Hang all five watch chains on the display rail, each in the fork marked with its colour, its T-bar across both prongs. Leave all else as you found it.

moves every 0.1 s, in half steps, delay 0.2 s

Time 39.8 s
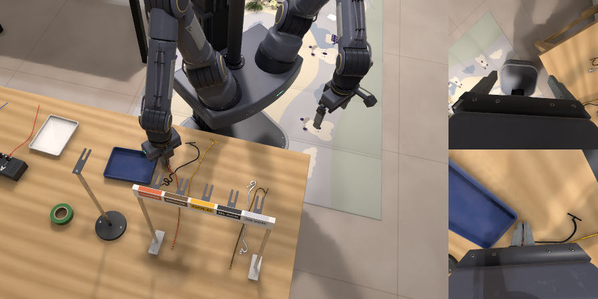C558 R467774408500600500580500560002e475655462 L594739432500600500424500435110e596659511

R500488502
R500470500498500500500
R504438494496494500500
R508410488494486500500
R509396478490480502500
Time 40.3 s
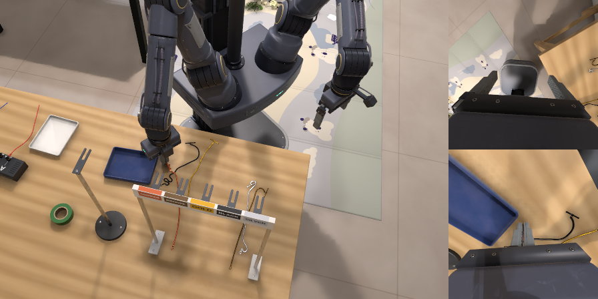C558 R467767407500600499579501561002e475655468 L594739431500600500424500435110e596660511

R511396470486476504500
R515396460482474507500
R517398455482472509500
R519402451482474509500
R520402447482474511500
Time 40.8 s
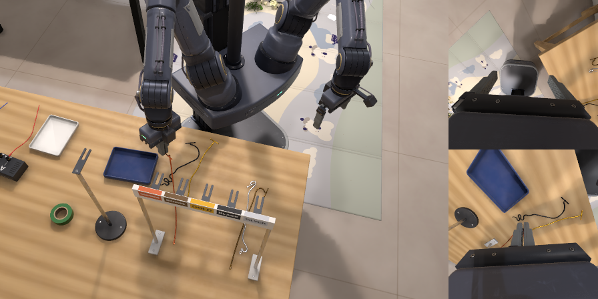C558 R470740398496599486564513576002e471656484 L594739432500600500424500435110e596660511

R520406447482474511500
R518404445482474511500
R514406444482476511500
R512406442482476513500
R508410442484476512500
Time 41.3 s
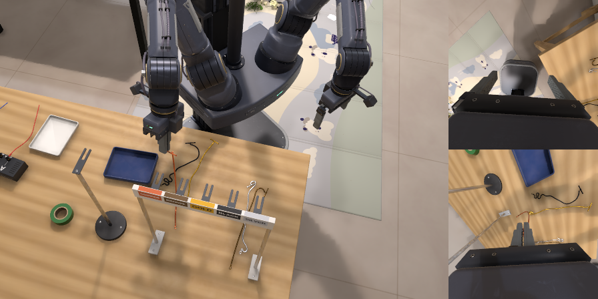C558 R474715383493595469543531585002e469656483 L594739432500600500424500435110e596660511

R506412442486476512500
R502420444490480512500
R499428450496484510500
R497442458500490504500
R495454468500496502500
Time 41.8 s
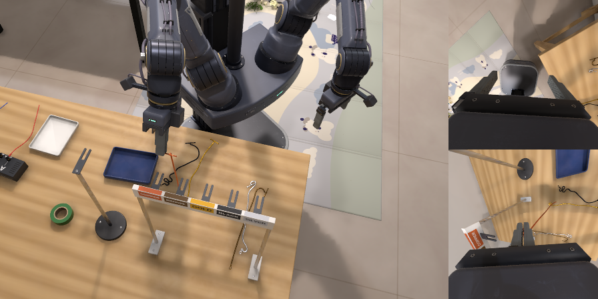C558 R476691366490591459522542588002e471656472 L594739432500600500424500435110e596659511

R495468478
R498478486
R500488494
R500496500
R500500504
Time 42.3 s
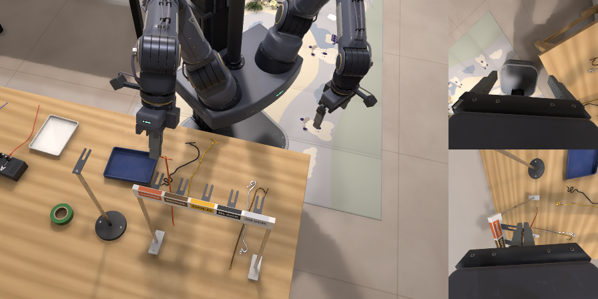C558 R475684361490591459521542588002e474656463 L594739432500600500424500435110e596659511

R500500504
hold
hold
hold
hold
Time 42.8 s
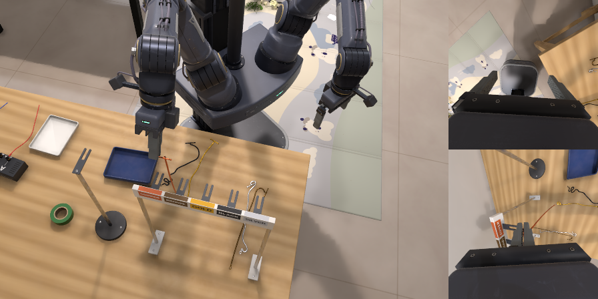C558 R475684360490591459521542588002e474656463 L594739432500600500424500435110e596659511

R502502506
hold
hold
hold
hold
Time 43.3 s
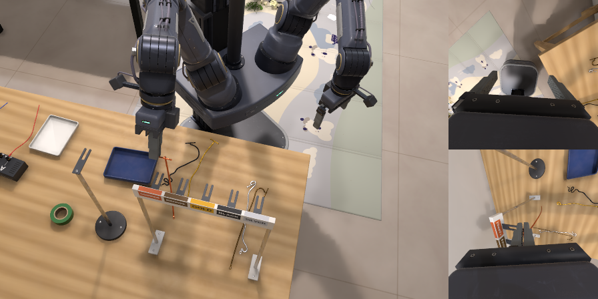C558 R475684361490591459521542588002e474656463 L594739432500600500424500435110e596659511

hold
hold
hold
hold
hold
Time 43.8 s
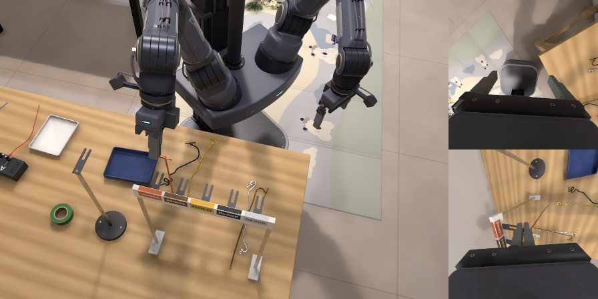C558 R475684361490591459521542588002e474656463 L594739432500600500424500435110e596659511

hold
hold
hold
hold
hold
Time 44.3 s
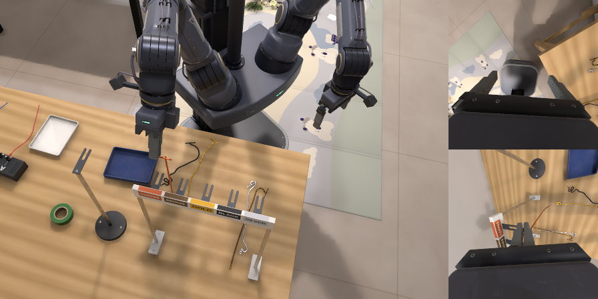C558 R475684361490591459521542588002e474656463 L594739432500600500424500435110e596659511

hold
hold
R498504500
R496508492
R495510482
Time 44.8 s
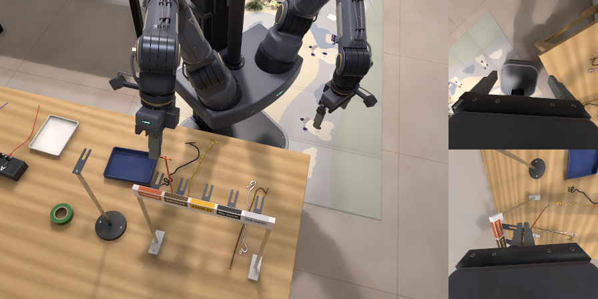C558 R474685360490591459521542588002e474656463 L594739432500600500424500435110e596659511

R493510476
R493508472
R491506472
R495508476
R495510482
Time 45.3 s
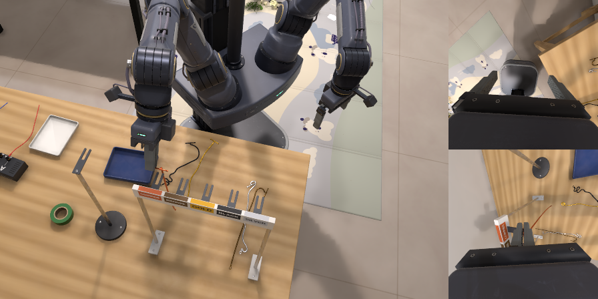C558 R473687353490591459521542588002e476656456 L594739431500600500424500435110e596659511

R498510490
R498508498
hold
hold
hold
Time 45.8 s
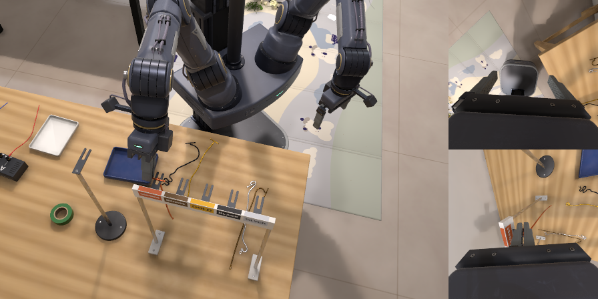C558 R472689349490591459521542588002e477657453 L594739432500600500424500435110e596659511

hold
hold
R502500506500498500512
hold
hold
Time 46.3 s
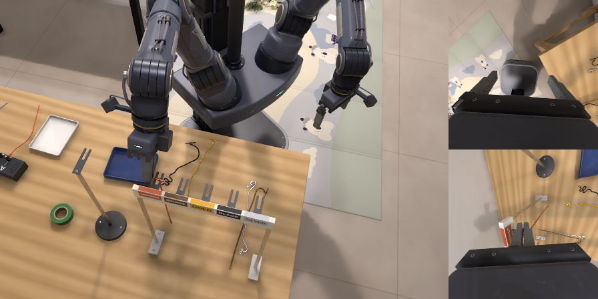C558 R472688349490591459520542588002e477657453 L594739432500600500424500435110e596659511

hold
hold
hold
hold
hold
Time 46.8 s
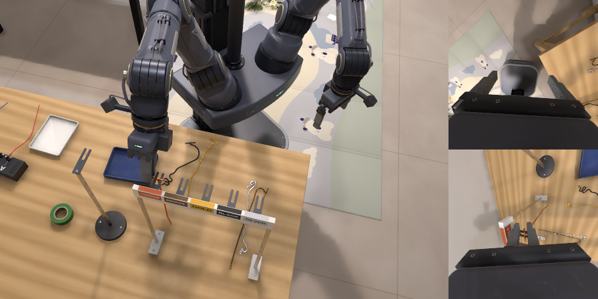C558 R472688350490591459520542588014e477657453 L594739432500600500424500435110e596659511

hold
hold
hold
hold
hold
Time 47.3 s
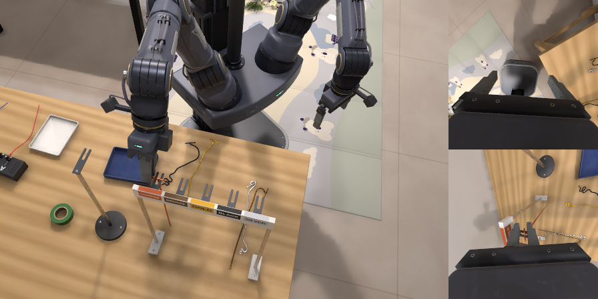C558 R472688350490591459520542588014e477657453 L594739432500600500424500435110e596659511

hold
R500490510
R503480522
R508474552
R514482580
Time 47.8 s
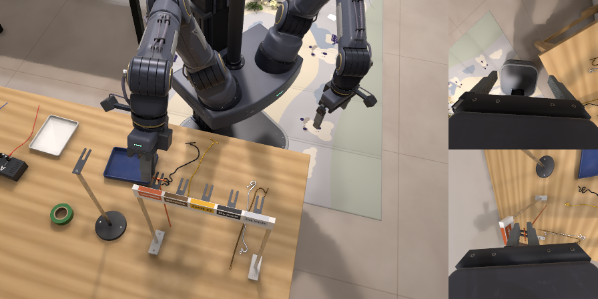C558 R472686351490591459520542588014e477657454 L594739431500600500424500435110e596659511

R517510596500498500500
R517542594504494502500
R515566590510492502500
R512576586514490500500
R512578580516490500500
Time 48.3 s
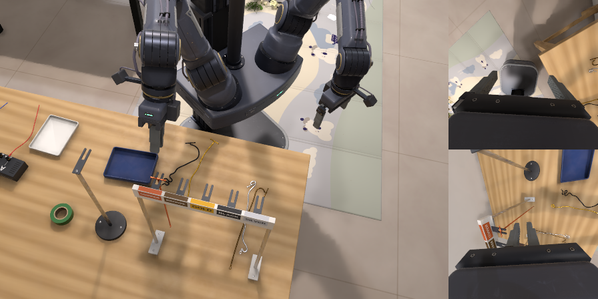C558 R475692372491591461516540590014e470656475 L594739432500600500424500435110e596659511

R510580580518490499500
R510580578518488499500
R510584578518488499500
R510584576516490498500
R510584574516490498500e492504504
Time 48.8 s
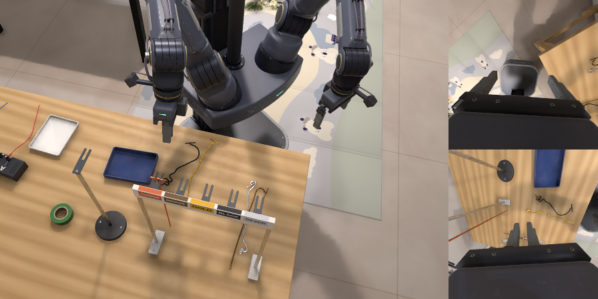C558 R477713392494596474507527596014e466658488 L594739432500600500424500435110e596660511

R508584572516490498500
R510586572516488498500
R508588570516488498500
R510588566514490498500
R508592564516490498500
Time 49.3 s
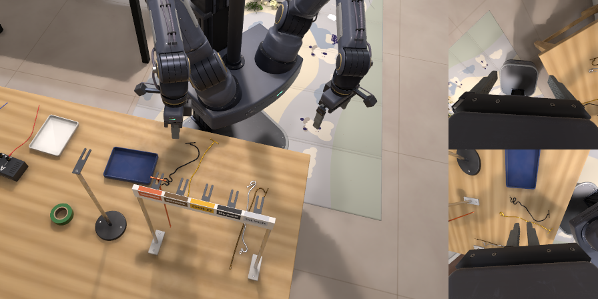C558 R479735409497599487497513599014e464661496 L594739432500600500424500435110e596660511

R508592562514490498500
R508594556514490498500
R507590548510492498500
R503578532506494498500
R503562522
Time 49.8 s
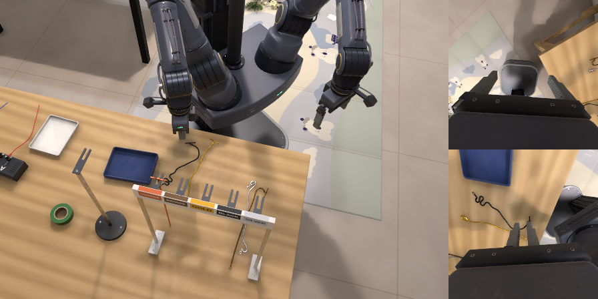C558 R481759423499600499489501599014e466659493 L594739432500600500424500435110e596660511

R500540512
R500518506
R500506504
hold
hold
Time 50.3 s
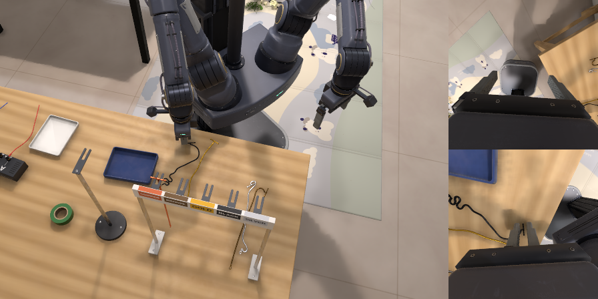C558 R481769426500600500488500599014e468657486 L594739432500600500424500435110e596660511

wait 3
R502500502
hold
hold
R500498504
hold
R500502504
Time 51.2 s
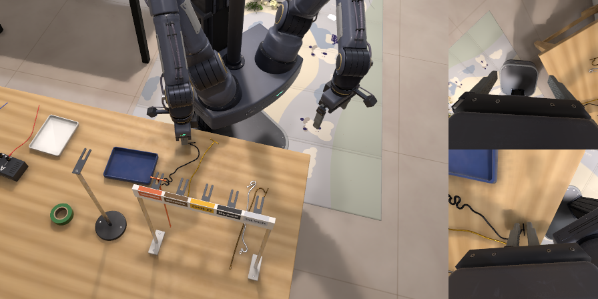C558 R481769426500600500488500599014e468657486 L594739432500600500424500435110e596660511

R500510502
R500518504500502500500
R498522504
R498520504
R500514504
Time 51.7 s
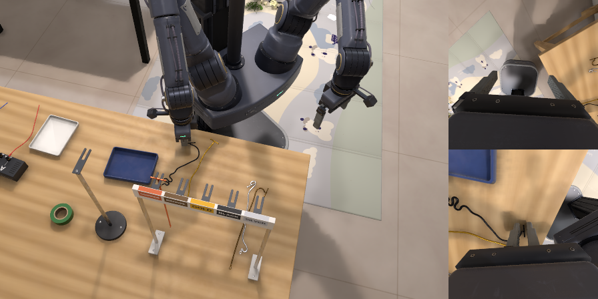C558 R481772426500600500489500599014e469657482 L594739432500600500424500435110e596660511

hold
hold
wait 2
R500500502500500500486
hold
hold
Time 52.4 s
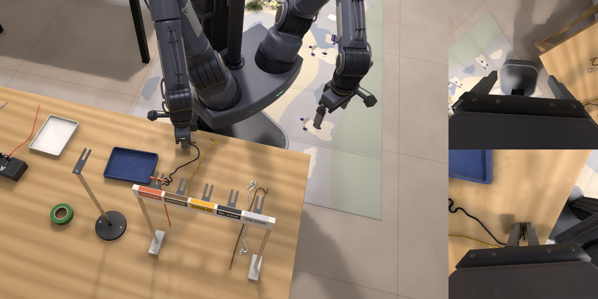C558 R481774426500600500489500599014e470656480 L594739432500600500424500435110e596660511

hold
hold
hold
hold
hold
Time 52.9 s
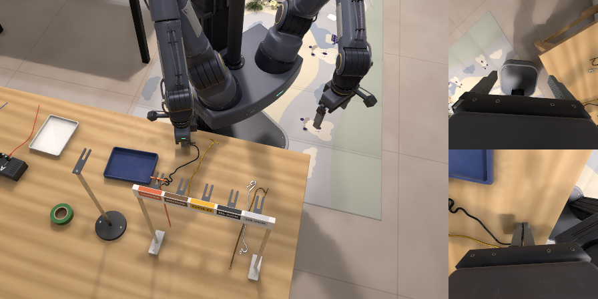C558 R481774425500600500489500599002e470656480 L594739432500600500424500435110e596660511

R502488504
R504470500
R510442488498502500500
R517420475498504500500e480508513
R527406459494508500500
R533410451490510502500
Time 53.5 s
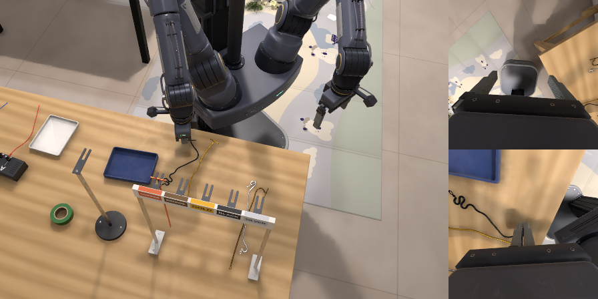C558 R483763423499600499490501600002e466658488 L594739432500600500424500435110e596660511

R538416441486510502500
R542420437484510502500
R544422433484510502500
R546426431484510502500
R544434429484510500500
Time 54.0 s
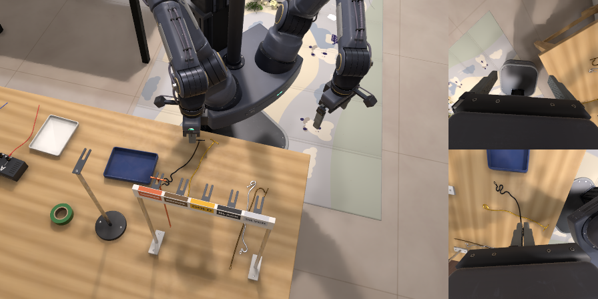C558 R492740407497599487499513599002e465659487 L594739432500600500424500435110e596660511

R544434427484510500500
R544434427482510501500
R544434427482510503500
R542432425482510501500
R540432425484508500500
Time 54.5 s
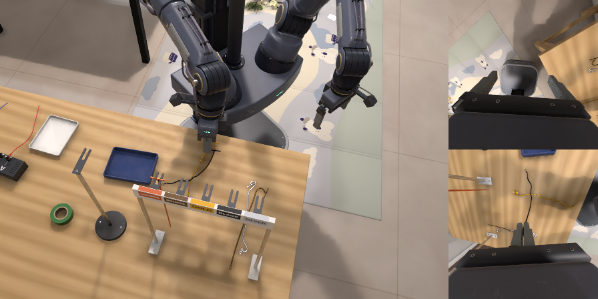C558 R504722387494596474508527596002e469656474 L594739432500600500424500435110e596659511

R538430425482508501500
R534428425482510501500
R526428429486510498500
R522428431488508498500
R516434436492508498500
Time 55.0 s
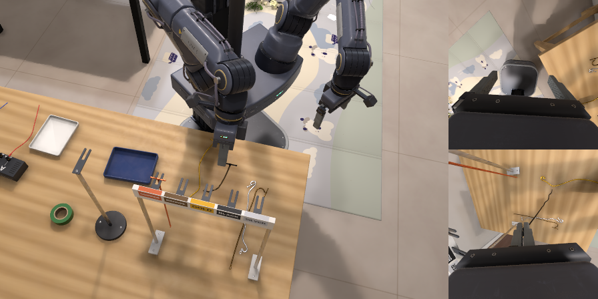C558 R513704367491592462516539590002e475656459 L594739432500600500424500435110e596659511

R510438442
R503448454
R499458466498502500500
R497470476
R498478486
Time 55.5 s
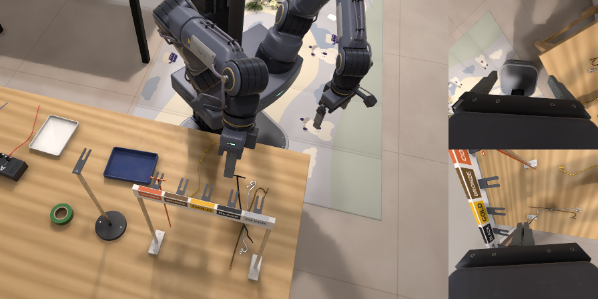C558 R515689352491591459520542588002e484658445 L594739431500600500424500435110e596659511

R500488494
R500494500
hold
hold
hold
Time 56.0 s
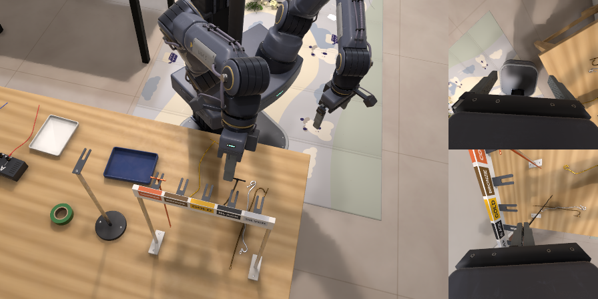C558 R515685349490590459521543588002e486659442 L594739432500600500424500435110e596659511

hold
hold
R500502506
hold
R500502506
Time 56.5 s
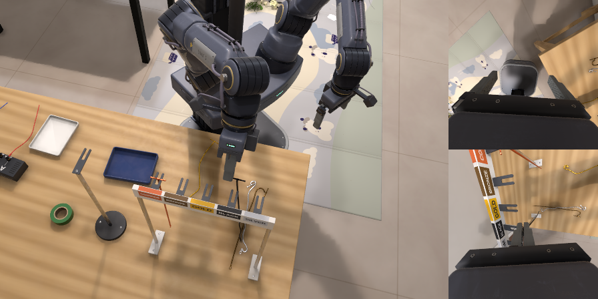C558 R515685349490590459521543588002e486659443 L594739432500600500424500435110e596659511

hold
hold
hold
hold
hold
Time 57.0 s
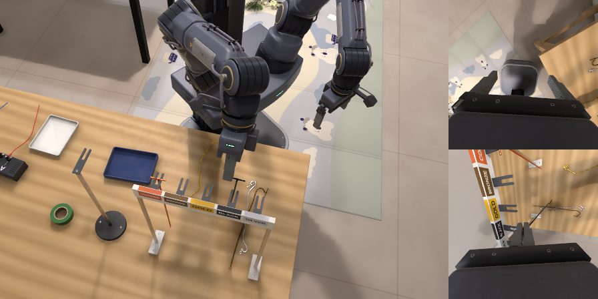C558 R515686349490590459521543588002e486659443 L594739432500600500424500435110e596659511

hold
hold
hold
R500504498
R498506490
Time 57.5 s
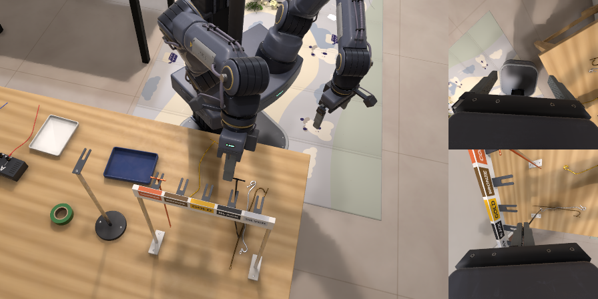C558 R515685349490590459521543588002e486659443 L594739432500600500424500435110e596659511

R495506480
R493506474
R493508474
R493510478
R496510488
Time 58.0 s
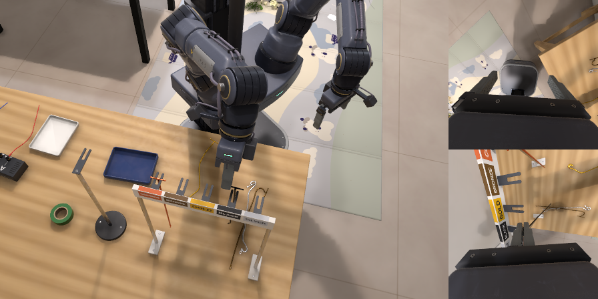C558 R514687343490591459521542588002e488661438 L594739431500600500424500435110e596659511

R498508498
hold
hold
hold
hold
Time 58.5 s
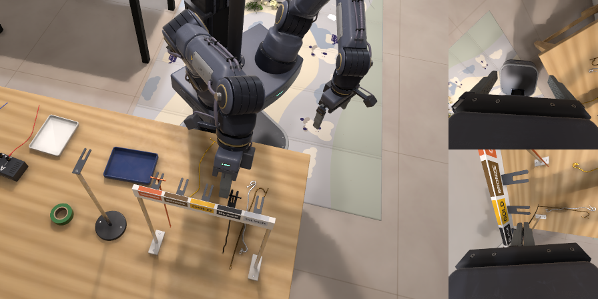C558 R513688341490590459521543588002e489661437 L594739432500600500424500435110e596659511

R502502506500500500512
hold
hold
hold
hold
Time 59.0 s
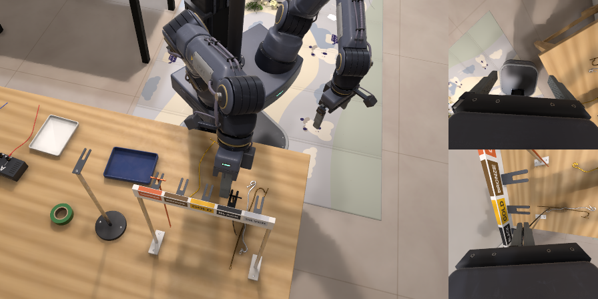C558 R513688341490591459521542588003e489661437 L594739432500600500424500435110e596659511

hold
hold
hold
hold
hold
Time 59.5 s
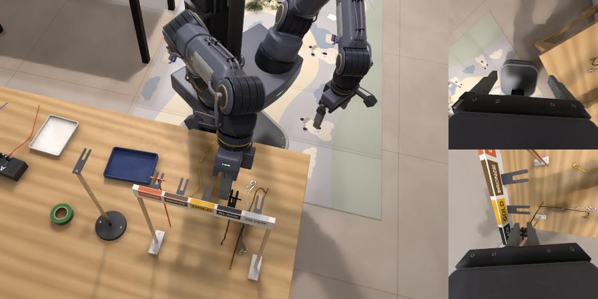C558 R513688341490591459521542588014e489661437 L594739432500600500424500435110e596659511

hold
hold
hold
hold
hold
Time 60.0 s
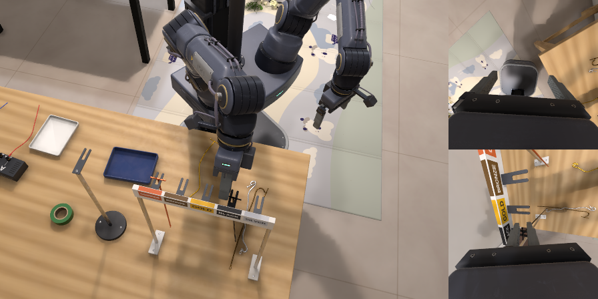C558 R513688341490591459521542588014e489661437 L594739432500600500424500435110e596659511

hold
hold
hold
hold
hold
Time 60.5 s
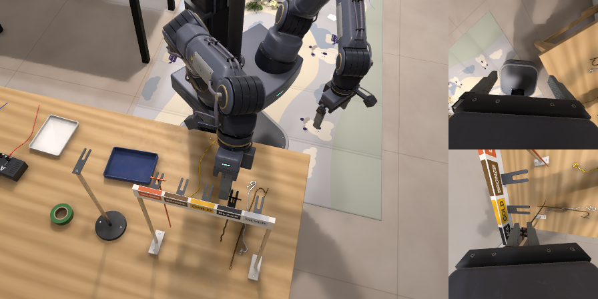C558 R513688341490591459521542588014e489661437 L594739432500600500424500435110e596659511

hold
hold
hold
hold
hold
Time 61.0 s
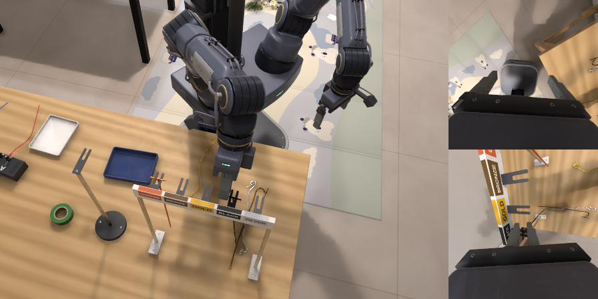C558 R513688341490591459521542588014e489661437 L594739432500600500424500435110e596659511

hold
hold
hold
hold
hold
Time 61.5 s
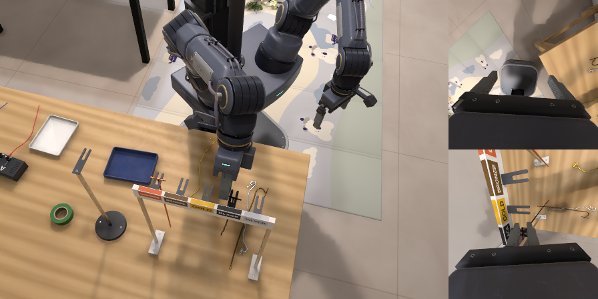C558 R513688341490591459521542588014e489661437 L594739432500600500424500435110e596659511

hold
hold
hold
hold
hold
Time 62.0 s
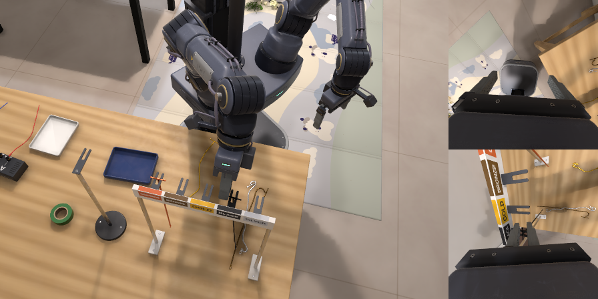C558 R513688341490591459521542588014e489661437 L594739432500600500424500435110e596659511

hold
hold
hold
hold
hold
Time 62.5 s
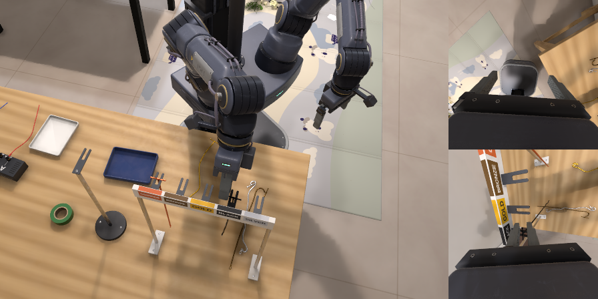C558 R513688341490591459521542588014e489661437 L594739432500600500424500435110e596659511

R500490512
R501478524500498500500
R508476556
R516488584502496502500
R525526591506488504500
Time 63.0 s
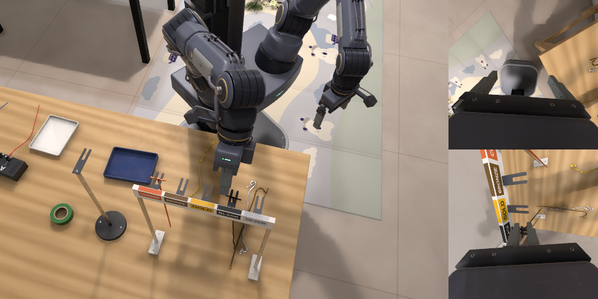C558 R514685348491591459520542588014e487660440 L594739431500600500424500435110e596659511

R528568583512478508500
R528594569516472508500
R528600561520472505500
R526604557522472505500
R526606553522472503500
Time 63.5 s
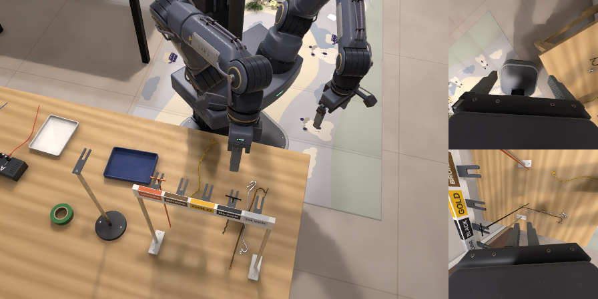C558 R520701365492594467501533594014e480657452 L594739432500600500424500435110e596659511

R525608549520470501500
R525608547520470501500
R525610547520470501500
R525610543520472499500
R523608539518472499500
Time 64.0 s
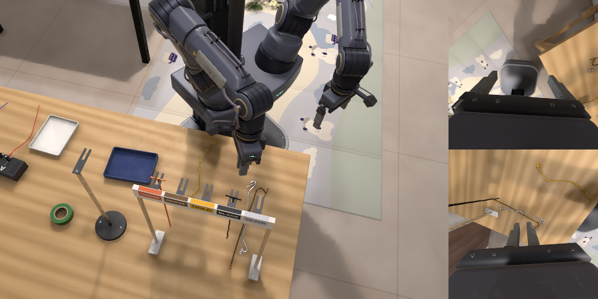C558 R527732378496599485472514595014e480657451 L594739432500600500424500435110e596659511

R521612537518470497500
R519608533518472497500
R515606530516476498500
R513590522508486498500
R506568514
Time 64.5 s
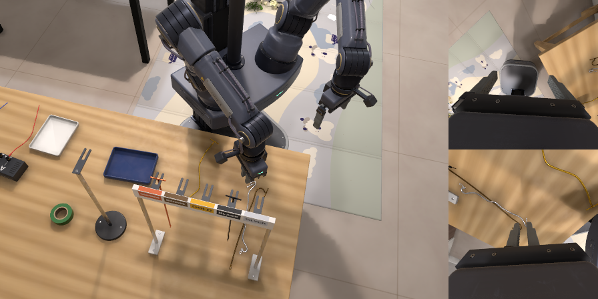C558 R532761386499600500450500587014e486660440 L594739431500600500424500435110e596659511

R502542508
R500524506500500500500
hold
hold
R502500502
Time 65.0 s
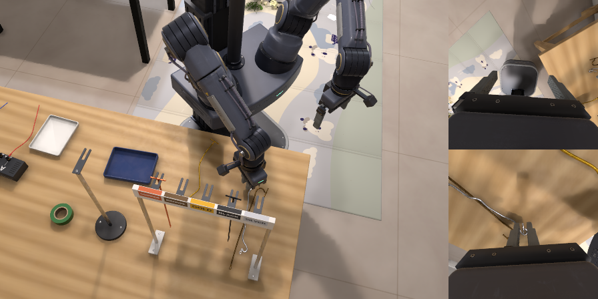C558 R532769387500600500450500586014e488662435 L594739432500600500424500435110e596659511

hold
hold
R498506504
R496512504500502500500
R494520506500504500500
R496524506e503518468
